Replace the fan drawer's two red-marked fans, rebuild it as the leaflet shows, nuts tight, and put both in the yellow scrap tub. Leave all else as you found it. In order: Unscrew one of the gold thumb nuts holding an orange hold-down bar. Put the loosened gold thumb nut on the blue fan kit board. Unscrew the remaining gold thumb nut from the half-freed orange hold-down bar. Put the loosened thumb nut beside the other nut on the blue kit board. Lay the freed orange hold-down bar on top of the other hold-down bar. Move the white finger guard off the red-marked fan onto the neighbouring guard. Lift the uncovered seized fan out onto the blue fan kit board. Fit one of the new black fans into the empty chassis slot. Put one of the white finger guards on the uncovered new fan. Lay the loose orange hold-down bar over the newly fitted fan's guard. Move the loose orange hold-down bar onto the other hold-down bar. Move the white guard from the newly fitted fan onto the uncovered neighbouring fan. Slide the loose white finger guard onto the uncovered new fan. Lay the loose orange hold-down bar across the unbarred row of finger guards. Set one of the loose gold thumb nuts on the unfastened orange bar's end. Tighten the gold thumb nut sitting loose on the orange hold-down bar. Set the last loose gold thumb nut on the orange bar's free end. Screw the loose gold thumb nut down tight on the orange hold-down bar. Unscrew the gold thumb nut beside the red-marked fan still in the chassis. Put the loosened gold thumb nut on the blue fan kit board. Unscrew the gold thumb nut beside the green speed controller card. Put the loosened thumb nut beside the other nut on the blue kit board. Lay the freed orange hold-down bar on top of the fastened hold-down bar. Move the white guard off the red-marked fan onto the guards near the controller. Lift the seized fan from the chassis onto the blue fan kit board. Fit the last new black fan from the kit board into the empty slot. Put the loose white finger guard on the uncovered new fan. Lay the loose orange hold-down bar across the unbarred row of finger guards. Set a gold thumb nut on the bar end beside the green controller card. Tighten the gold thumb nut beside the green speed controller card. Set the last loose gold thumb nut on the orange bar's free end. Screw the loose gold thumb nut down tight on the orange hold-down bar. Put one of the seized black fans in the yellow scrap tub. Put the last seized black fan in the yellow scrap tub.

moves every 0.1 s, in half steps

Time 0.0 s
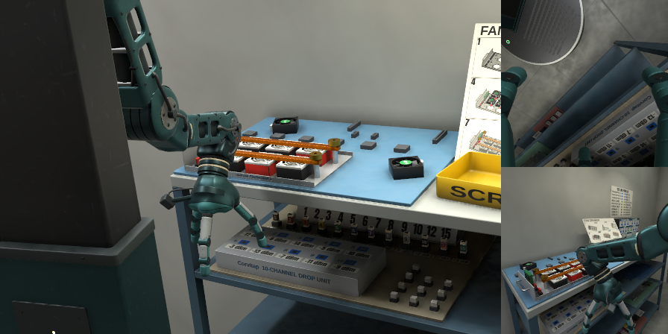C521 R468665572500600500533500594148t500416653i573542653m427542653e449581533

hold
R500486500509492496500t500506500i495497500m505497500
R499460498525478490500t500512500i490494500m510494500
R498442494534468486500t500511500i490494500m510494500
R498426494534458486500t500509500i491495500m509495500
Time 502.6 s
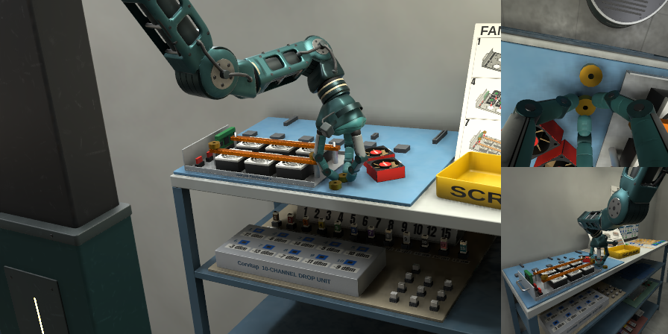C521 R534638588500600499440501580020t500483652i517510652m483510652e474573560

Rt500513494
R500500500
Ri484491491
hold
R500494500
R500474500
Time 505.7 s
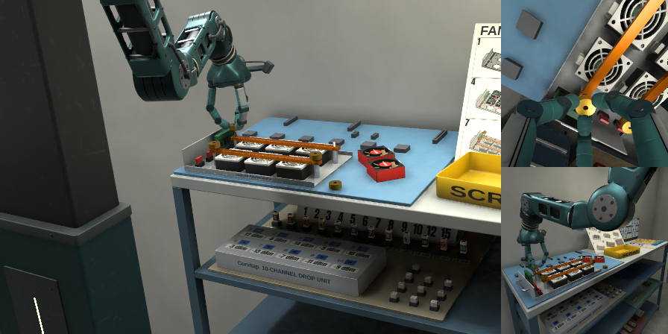C521 R479623647500600499451500413019t500484652i517510652m484509651e453575569

R503502503502502501500
R503504503
R500508500
R498510499
R498510499
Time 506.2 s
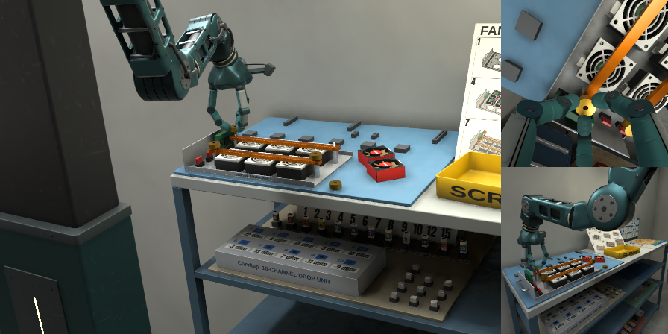C521 R479625648500600500451500413019t500484652i517510652m484509651e453575569

R500510500
R502506501
hold
hold
R503502500500546500500
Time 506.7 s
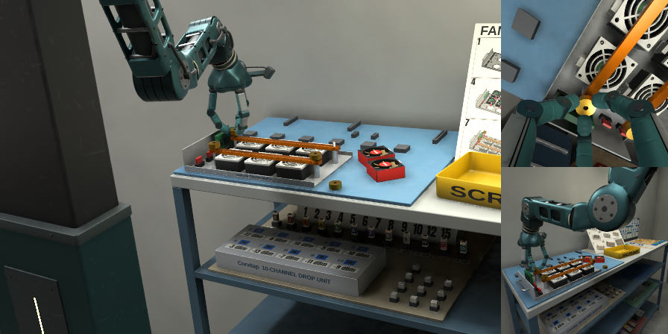C521 R479626648500600500451500413019t500484652i517510652m484509651e453575569

R503502500498592499500
R503502500498614499500
R503500500500616500500
R500500500500618500500
R502502501500618500500
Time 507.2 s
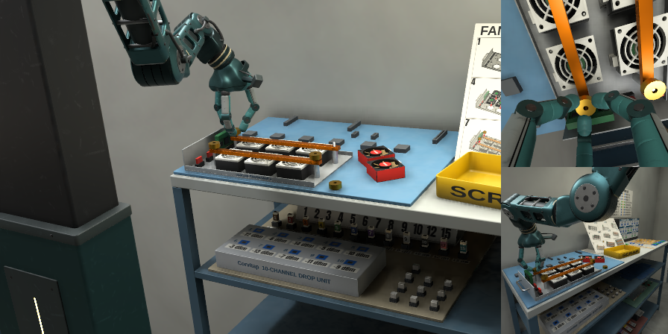C521 R479626647499600500401499489019t500484652i516510652m484509651e451568580

R502500501498616499500
R500500500498614499500t500511495m514493493
R500500500500602500500
R502500501500590500500
R502500501502588501500
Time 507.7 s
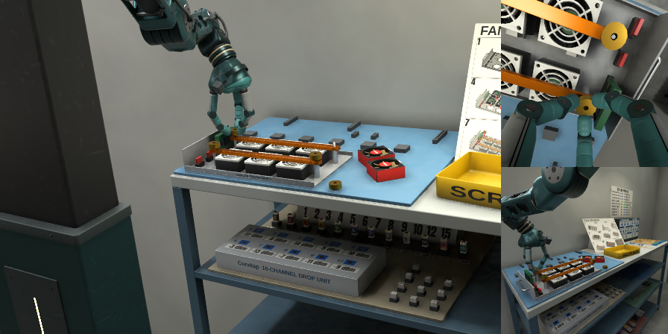C521 R479626647500600500434500575019t500484652i517510652m484509651e455552598

R500500500507600501500
R500500500512610502500m514493493
R500500500510616503500m514493493
R500500503509618505500m514493493
R500500503503618505500m514493493
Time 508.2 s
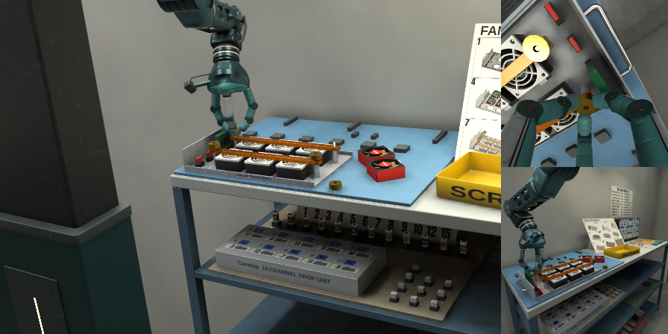C521 R479626647502600505525494597019t500484652i517510652m484509651e464541603

R502500504499618507500m514493493
R502502504496618507500m514493493
R503502505495614506500m514493493
R502500504498604506500m514494493
R502500504502596504500m514494493
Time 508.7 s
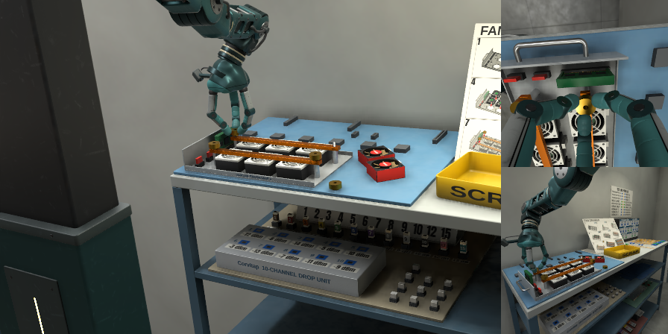C521 R479626647501600499595500530019t500484652i517510652m484509651e470549595

R503502503503598500500m514494493
R503502503504608498500m514494493
R503502503504614498500m514494493
R503500503503618500500m514494493
R503502503503618500500m514494493
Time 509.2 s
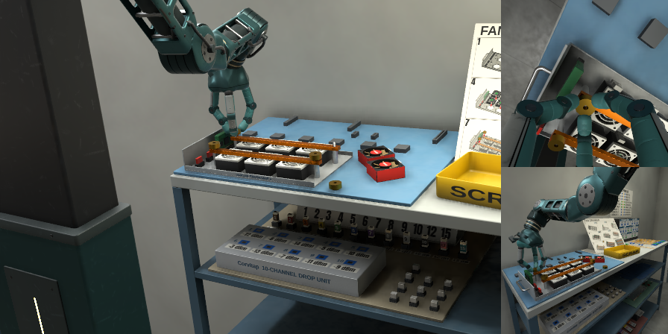C521 R479626647500600498580499439019t500484652i516510652m484509651e464567578

R503502503503618500500m514494493
R504500501504618498500m514494493
R504500501503618497500m514493492
R503500503503588497500m515493492
R502500501504542498500m515493492
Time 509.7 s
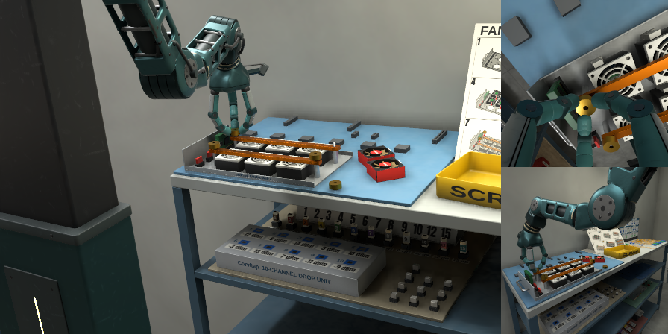C521 R479627648499600499499499400019t500484652i516510652m484509651e456574569

R503500500i484490491m515493493
Ri484490491m515494493
Ri485491492m514494493
R503502500t500505498i493495497m507497497
R501504498498496499500t500499500i500500501m501500500
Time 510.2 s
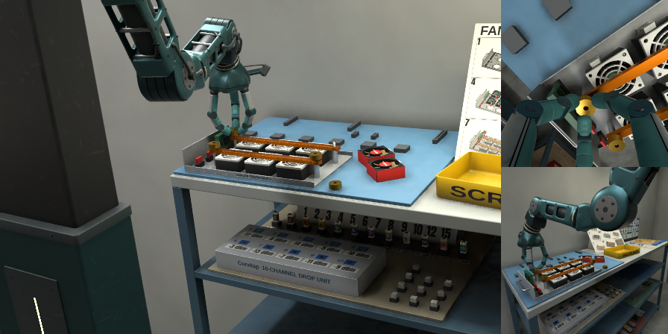C521 R479627648500600500489500401020t500484652i517510652m483510652e455575568

R503504497500494500500i501500500m499500500
R501500498500492500500t500498500i501501500m499501500
R501496498500464500500i502501499m498501499
R501492498500422500500t500497500i503502500m498501500
R503494500500394500500t500497500m497502500
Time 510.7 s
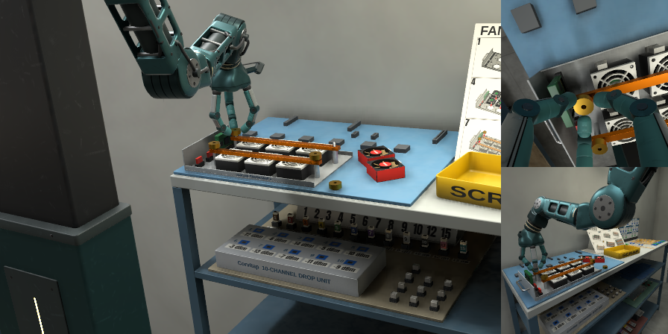C521 R479626647500600500527500404027t500479653i519511652m481511651e457574569

R502496501502386501500t500497499i501501500m499501500
R500498503502384501500t500499499
R500498503502384501500t500499500
R500498503500386500500t500498500i501500500
R500498503500386500500m499500501
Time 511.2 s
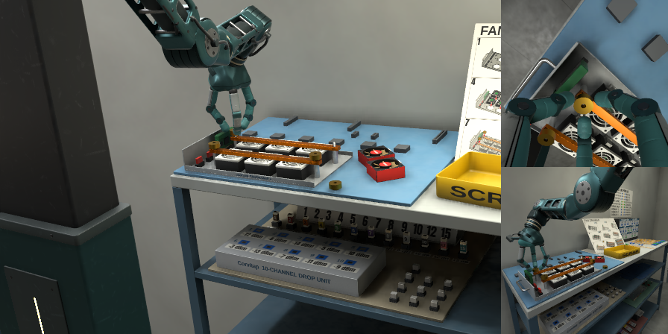C521 R479626647500600500597500475030t500476652i520512652m480512651e467564582

R499500502500390500500
R500500500500400500500
R500500500500404500500m499500500
R498498499503398497500
R498498499507390495500
